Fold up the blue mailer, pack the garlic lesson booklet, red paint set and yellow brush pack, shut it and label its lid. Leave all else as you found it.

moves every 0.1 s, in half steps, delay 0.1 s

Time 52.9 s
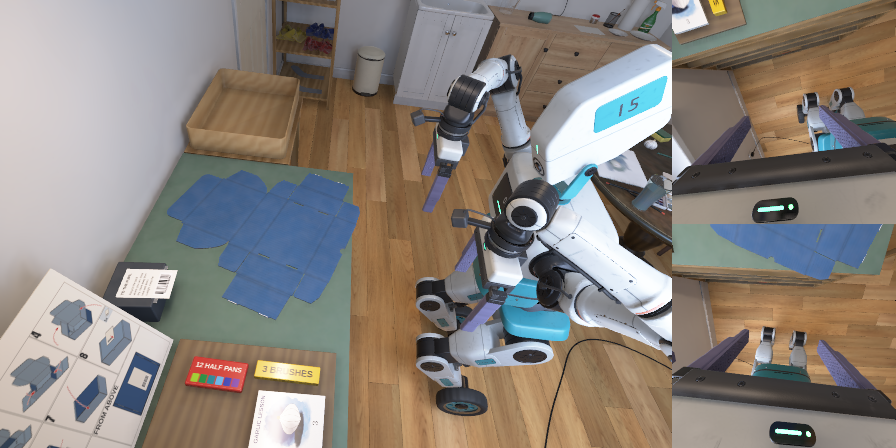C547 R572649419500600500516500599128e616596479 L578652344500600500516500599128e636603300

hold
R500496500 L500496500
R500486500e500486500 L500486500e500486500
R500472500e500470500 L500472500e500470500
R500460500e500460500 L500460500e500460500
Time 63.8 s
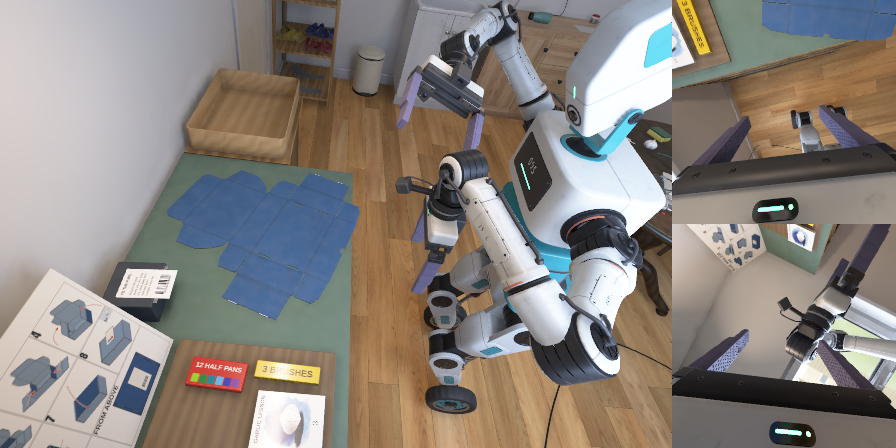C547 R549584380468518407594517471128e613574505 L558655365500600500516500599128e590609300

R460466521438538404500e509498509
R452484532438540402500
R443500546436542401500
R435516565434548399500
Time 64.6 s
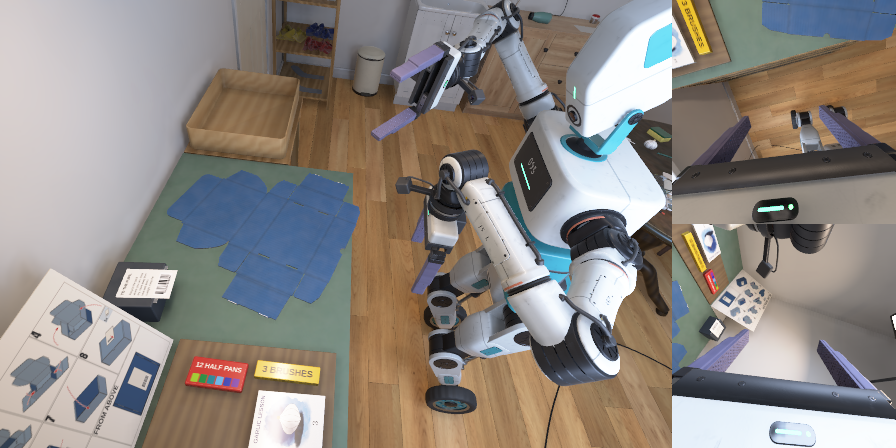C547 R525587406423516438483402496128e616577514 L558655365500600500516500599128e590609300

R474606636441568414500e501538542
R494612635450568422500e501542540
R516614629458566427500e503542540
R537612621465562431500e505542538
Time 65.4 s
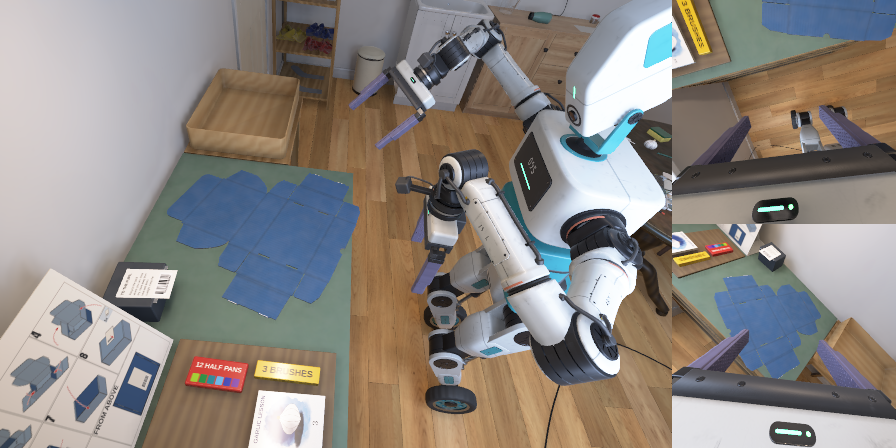C547 R534634460437577485457481588128e619596531 L558655365500600500516500599128e590609300

R588568573488544449500e512532523
R587556566494540454500e512530521
R585544558497536458500e511526517
R578536550499532462500e511524515
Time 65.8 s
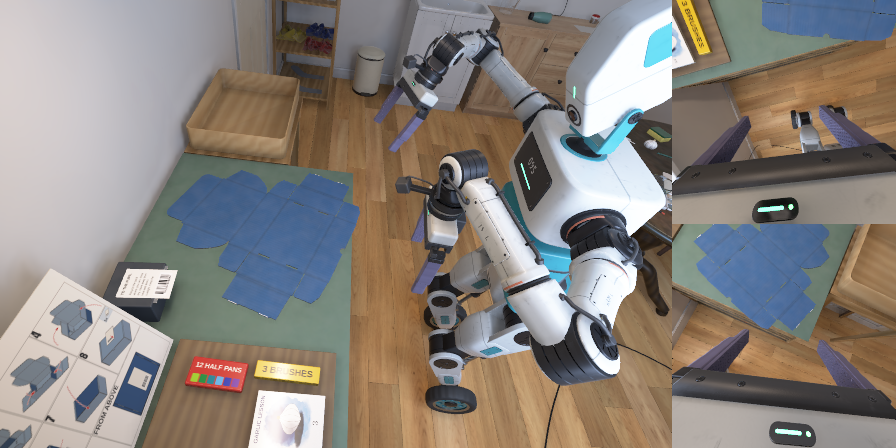C547 R554648475465594494485501599128e623603537 L558655365500600500516500599128e590609300

R572528545499528466500e511520513
R565520537502524470500e509518511
R557514532502520476500e509516509
R546510527502516480500e509510507
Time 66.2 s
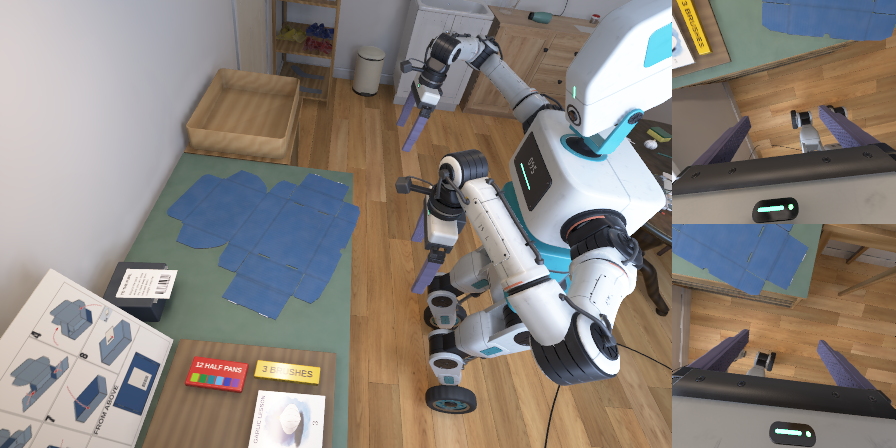C547 R569653484488599498506503600128e626607540 L558655365500600500516500599128e590610300

R538508521503512484500e506508506
R529506514503508488500e502508504
R517502509501506492500
R506500504
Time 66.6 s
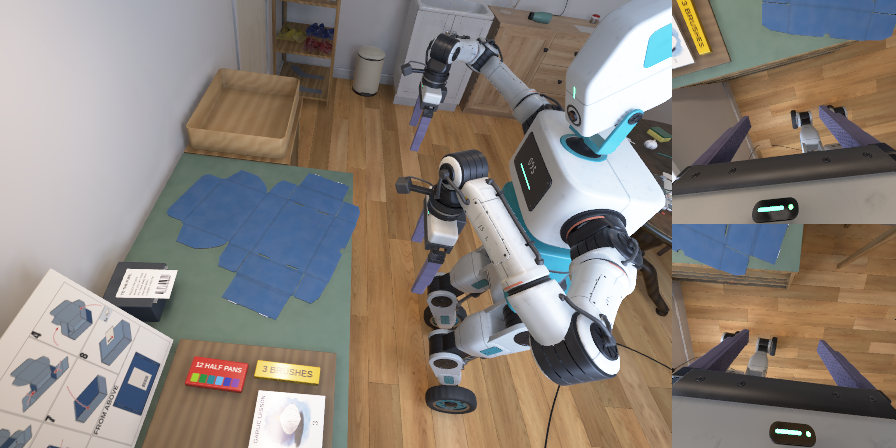C547 R577655488499600500515500599128e627609541 L558655365500600500516500599128e590609300

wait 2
R500500500
hold
B503500501
B513500502
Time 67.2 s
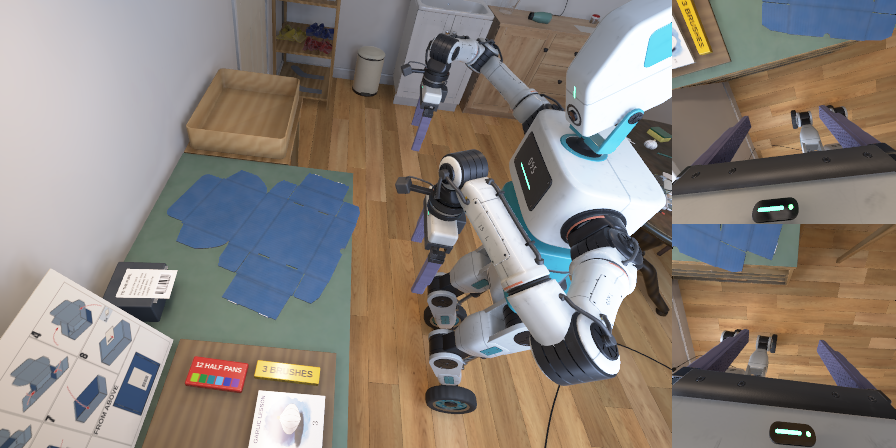C547 R578655489500600500516500599128e627609541 L558655365500600500516500599128e590609300

B526500504
B540500507
R496502500500500498500 B550500509
B557501510
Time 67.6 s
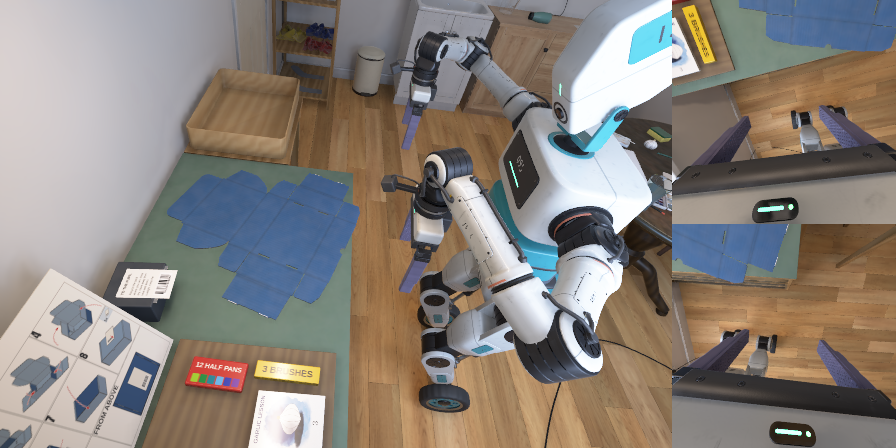C547 R564655489499600500514500599128e609609543 L546655365500600500514500599128e576609301

B560501510
B560501510
B557500510
B551500509
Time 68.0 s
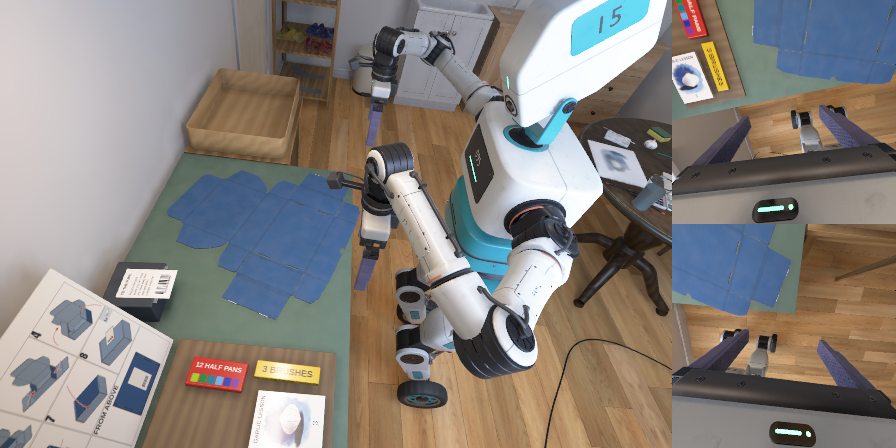C547 R535655490500600500511500599128e578609545 L521655365500600500511500599128e554609302

B541500507
B528500505
B515500503
hold
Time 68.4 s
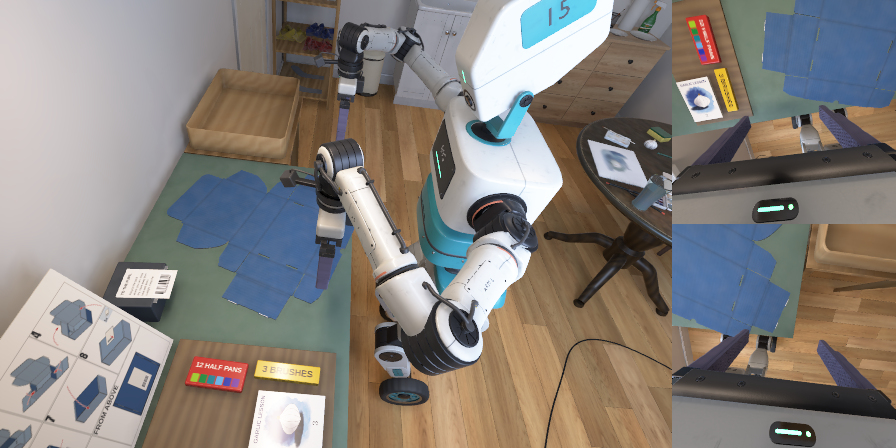C547 R517655490501600500509500600128e563609545 L506655365500600500509500600128e542609303

hold
hold
hold
hold
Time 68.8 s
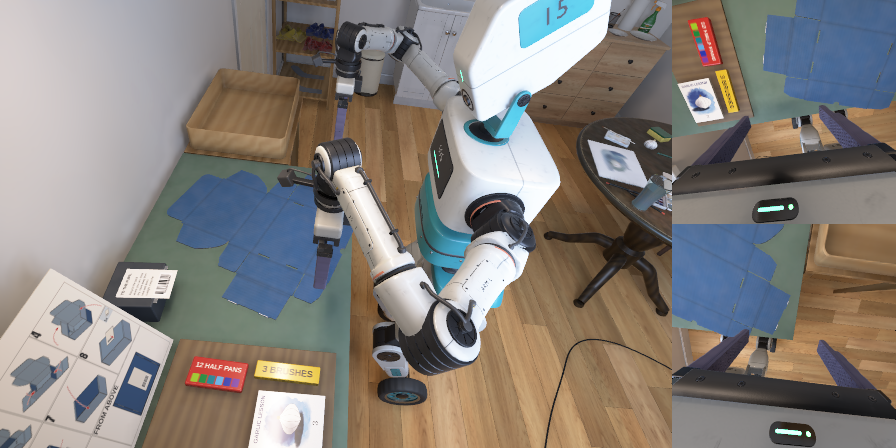C547 R518655490500600500509500600128e563609545 L507655365500600500509500600128e542609303

hold
hold
R478524498500506500460 L492526497500506500460
R456548495500512500460 L481552493500512500460
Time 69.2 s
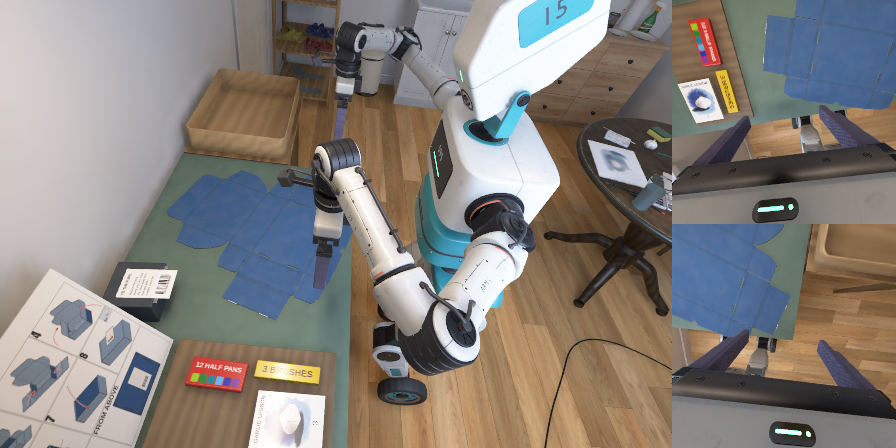C547 R516657489500600500511500599128e562609545 L506657365500600500511500599128e542610302

R445558494500514500460 L477562492500514500460
R448558496500512500500 L479560492500514500460
R450556496500512502460 L479560494500514500460
R448556496500514502460 L479560494500514502460
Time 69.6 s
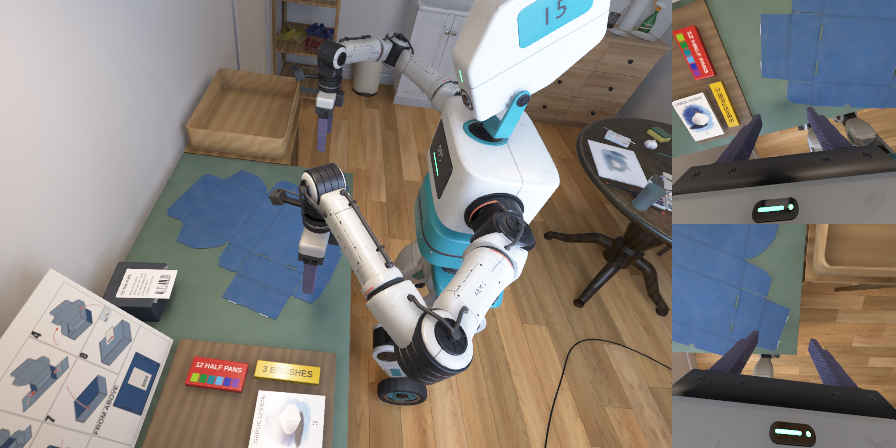C547 R504669489501600500520500598075e556614541 L501670363500600500521500598063e542616302

R448556496500514502460 L479560492500514502460
R450556496500514502460 L479558492500514500460
R449556494500514502465e474516478 L479558494500514500477e496514502
R449558494500512502500e474514476 L482560495500512500500
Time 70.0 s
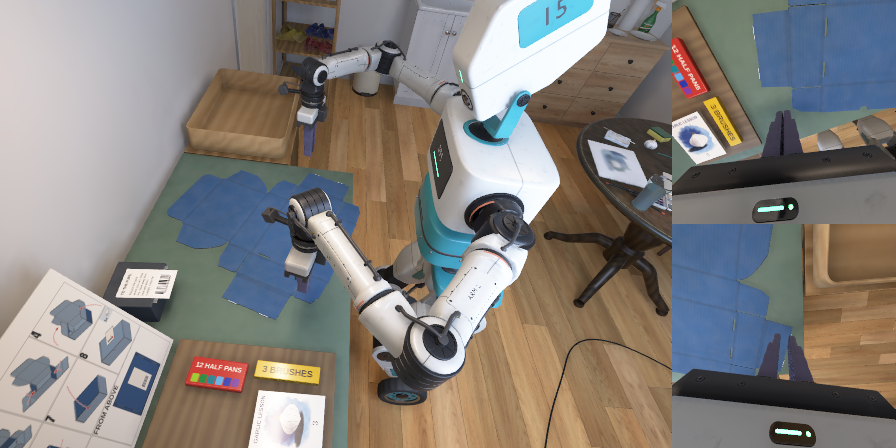C547 R493682488501600500531500595000e549618536 L497684362501600500532500595000e541621302

R455560493500510502500 L484560497500510502500
R465566493500508502500 L486562501500508502500
R483570491500506502500 L490562507
R497572488 L493560511
